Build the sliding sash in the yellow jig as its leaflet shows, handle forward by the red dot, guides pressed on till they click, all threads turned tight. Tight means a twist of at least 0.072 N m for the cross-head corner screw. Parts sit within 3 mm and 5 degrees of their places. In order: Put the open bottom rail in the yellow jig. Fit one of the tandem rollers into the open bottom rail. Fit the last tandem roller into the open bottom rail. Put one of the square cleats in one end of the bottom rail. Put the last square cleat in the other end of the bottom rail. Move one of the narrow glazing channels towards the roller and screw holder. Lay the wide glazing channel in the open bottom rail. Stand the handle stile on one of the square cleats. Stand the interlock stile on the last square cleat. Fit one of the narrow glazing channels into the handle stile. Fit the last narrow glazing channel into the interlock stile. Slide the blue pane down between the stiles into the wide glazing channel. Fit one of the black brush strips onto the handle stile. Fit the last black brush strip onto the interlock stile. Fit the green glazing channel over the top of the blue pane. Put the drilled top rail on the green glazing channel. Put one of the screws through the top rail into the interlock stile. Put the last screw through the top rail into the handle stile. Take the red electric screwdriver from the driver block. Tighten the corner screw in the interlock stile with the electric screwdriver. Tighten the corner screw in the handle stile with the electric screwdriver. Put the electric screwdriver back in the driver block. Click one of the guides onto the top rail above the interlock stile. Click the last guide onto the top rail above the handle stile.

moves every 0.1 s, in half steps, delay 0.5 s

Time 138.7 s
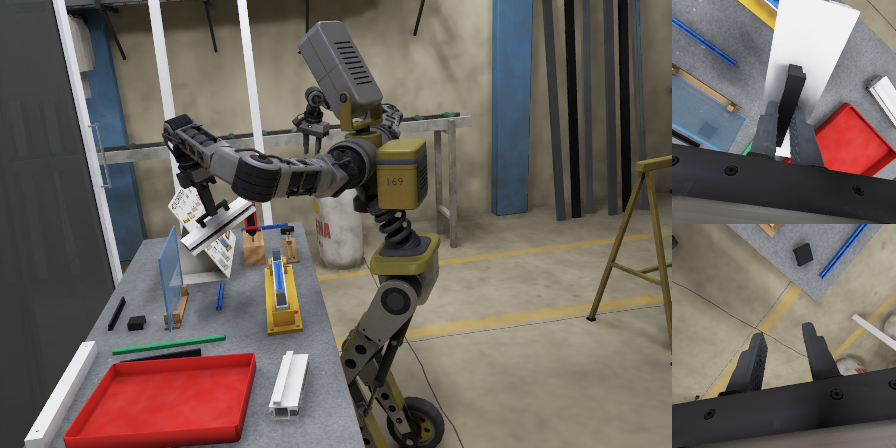C517 R465589759484597519412478542037e534562767 L420587576517598511556500417013e464554521

B500500547
R501500502 B500500541
L498500501 B500500535
B500500528
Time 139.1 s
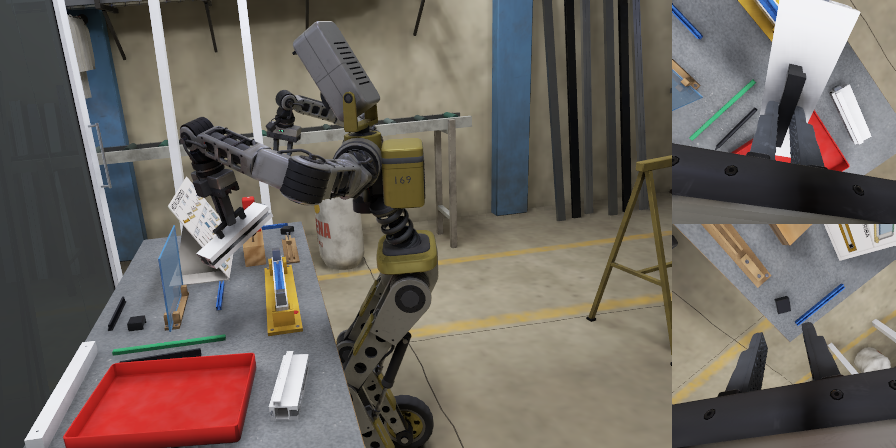C517 R441589744481597515405477523037e508563766 L435587556514598515572500431013e489554511

B500500520
R501500502 B500500512
L500498503500502500500
R501500502
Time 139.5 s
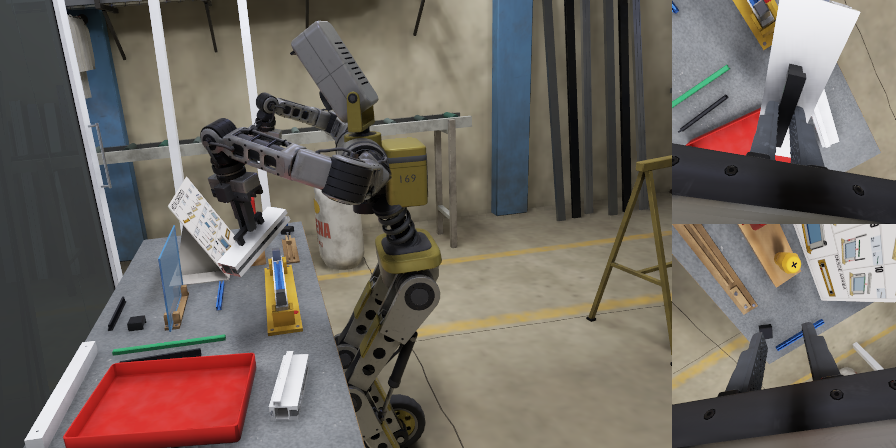C517 R427589732479597513403477510037e492563763 L447587544512598517581500441013e505554508

L498498501500500500500
hold
hold
hold
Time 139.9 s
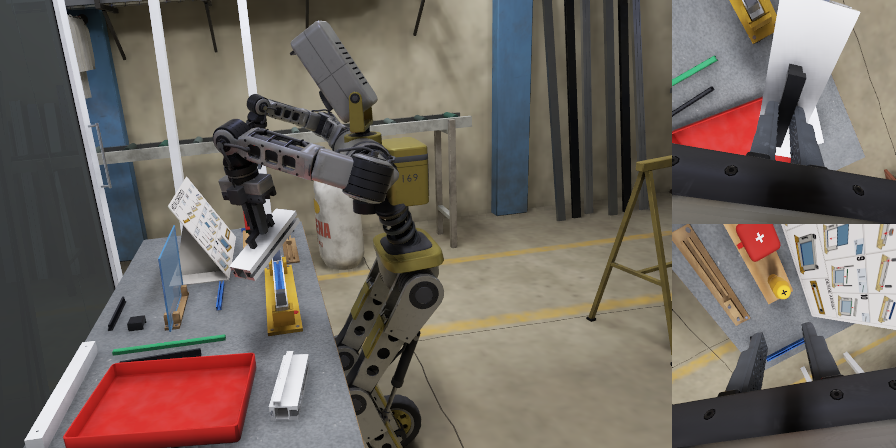C517 R422589726478597511403477505037e487563762 L451587540511598517584500446013e510554507

R504498473493498498540 L497498521504492499500
R507494442485496497540 L492498543506484498500
R508490416479494497540 L485498564509478498500
R513488399473492496540 L481498578513472497500
R513486390471492496540 L481498583513468497500
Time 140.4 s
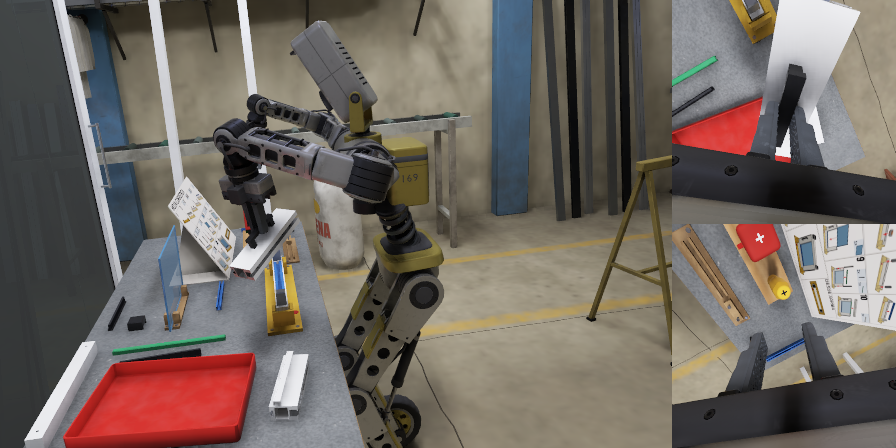C517 R422589727478597511403477505037e487563762 L451587540511598517584500445013e510554507

R513488390469490494530 L479498585514468499500e478476511
R513486390469490494500 L479498585514468499500
R515486389469492494500e468476480 L479498585513468497500
R515486389469492494500e467478478 L479498585513468497500
